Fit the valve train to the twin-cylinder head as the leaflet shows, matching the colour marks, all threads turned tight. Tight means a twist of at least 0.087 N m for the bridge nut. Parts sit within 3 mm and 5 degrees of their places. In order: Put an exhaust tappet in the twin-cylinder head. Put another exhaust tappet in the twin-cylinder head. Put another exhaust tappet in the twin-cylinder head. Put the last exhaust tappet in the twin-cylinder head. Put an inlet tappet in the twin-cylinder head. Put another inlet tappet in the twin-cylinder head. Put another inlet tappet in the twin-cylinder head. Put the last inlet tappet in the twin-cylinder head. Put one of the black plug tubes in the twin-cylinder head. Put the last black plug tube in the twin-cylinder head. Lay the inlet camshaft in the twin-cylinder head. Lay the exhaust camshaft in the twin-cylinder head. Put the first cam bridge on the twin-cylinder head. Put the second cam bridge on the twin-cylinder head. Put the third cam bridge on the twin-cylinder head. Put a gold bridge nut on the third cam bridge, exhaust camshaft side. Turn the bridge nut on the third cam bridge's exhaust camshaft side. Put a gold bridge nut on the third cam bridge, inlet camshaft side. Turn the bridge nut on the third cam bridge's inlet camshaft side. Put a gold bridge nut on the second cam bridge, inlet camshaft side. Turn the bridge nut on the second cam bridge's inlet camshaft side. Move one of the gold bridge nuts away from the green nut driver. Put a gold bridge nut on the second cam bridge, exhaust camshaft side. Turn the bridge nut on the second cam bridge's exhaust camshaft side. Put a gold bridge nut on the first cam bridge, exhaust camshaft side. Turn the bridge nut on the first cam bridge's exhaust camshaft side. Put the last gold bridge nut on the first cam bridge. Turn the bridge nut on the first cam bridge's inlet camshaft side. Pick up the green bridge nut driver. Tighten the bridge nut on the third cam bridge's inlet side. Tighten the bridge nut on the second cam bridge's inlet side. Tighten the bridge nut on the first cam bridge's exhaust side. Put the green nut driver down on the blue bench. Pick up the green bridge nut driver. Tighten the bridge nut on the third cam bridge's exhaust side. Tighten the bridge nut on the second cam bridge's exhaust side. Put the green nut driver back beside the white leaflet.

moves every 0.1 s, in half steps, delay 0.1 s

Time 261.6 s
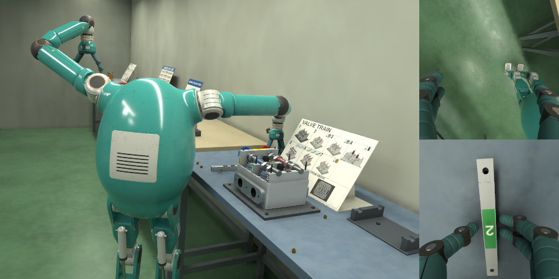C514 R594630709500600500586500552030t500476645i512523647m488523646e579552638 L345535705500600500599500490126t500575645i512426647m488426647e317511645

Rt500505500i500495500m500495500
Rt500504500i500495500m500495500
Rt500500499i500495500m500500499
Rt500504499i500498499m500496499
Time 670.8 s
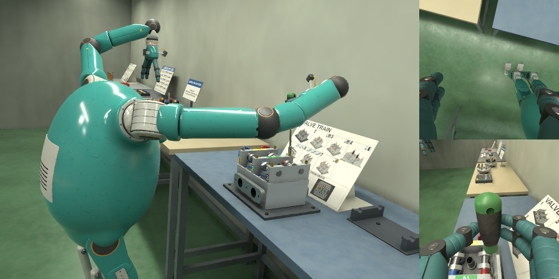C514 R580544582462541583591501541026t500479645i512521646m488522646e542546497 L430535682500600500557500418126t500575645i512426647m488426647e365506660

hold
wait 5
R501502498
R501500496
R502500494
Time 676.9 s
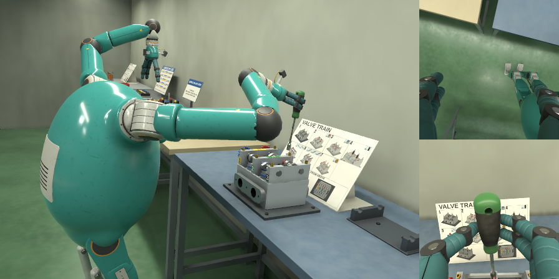C514 R583541579582536544547501411026t500478646i512521646m488521645e540545485 L430535682500600500557500418126t500575645i512426647m488426647e365506660

R503496503499440502500
R502498505499434502500e475490432
R500496504499438502500
R500496504499444502500
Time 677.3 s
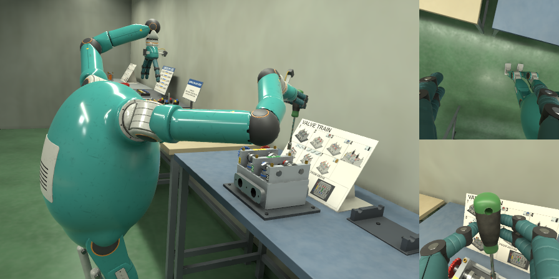C514 R583540581555538574580501440026t500478646i512521646m488521645e536544470 L430535681500600500557500418126t500575645i512426647m488426647e365506660

R502498505497444501500
R500498504498444499500e513538527
R498498506498442499500
R496504505498438499500
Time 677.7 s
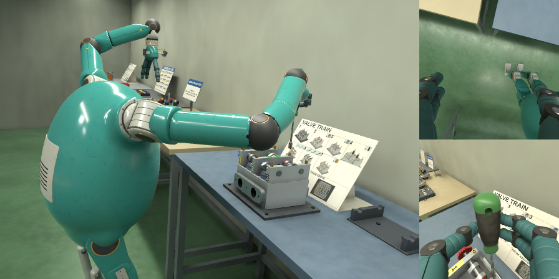C514 R582540582520539590597501478026t500478646i512521646m488521645e536547469 L430535682500600500557500418126t500575645i512426647m488426647e364506660

R493502506498436499500
R494502504498438499500
R495502502501446498500
R495504502501458498500
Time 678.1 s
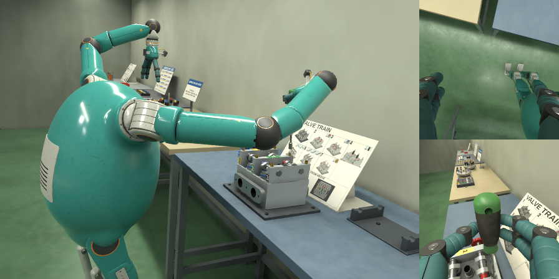C514 R580540583478540589597501524026t500478646i512521646m488521645e541551487 L430535682500600500557500418126t500575645i512426647m488426647e365506660

R496504500498472499500
R498502499498486499500
R500502500498496499500
hold
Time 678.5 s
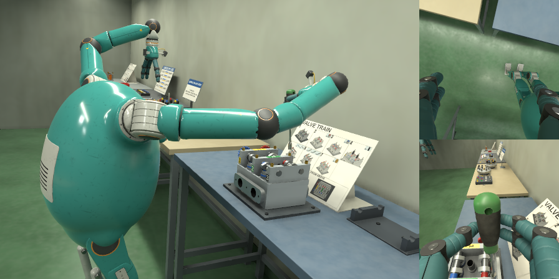C514 R579541583462540583591500541026t500478646i512521646m488521645e542547499 L430535682500600500557500418126t500575645i512426647m488426647e364506660

hold
R500508500t500529485m500478491
R499514497
R501514498
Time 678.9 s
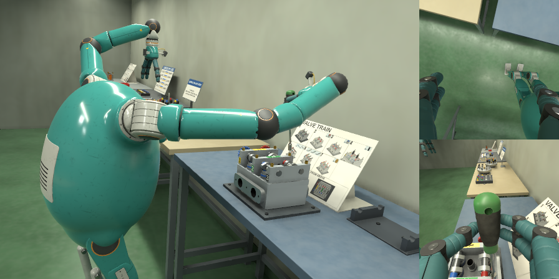C514 R579543583462541583591501541026t500478646i512521646m488521645e542547500 L430535682500600500557500418126t500575645i512426647m488426647e364506660

R500510500
hold
R500502500
hold
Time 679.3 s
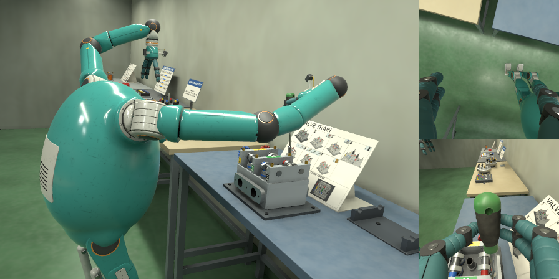C514 R579544583462541583591500541025t500479645i512521646m488521645e542549499 L430535682500600500557500418126t500575645i512426647m488426647e365506660

hold
R499500502
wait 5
R500502500
R500504500
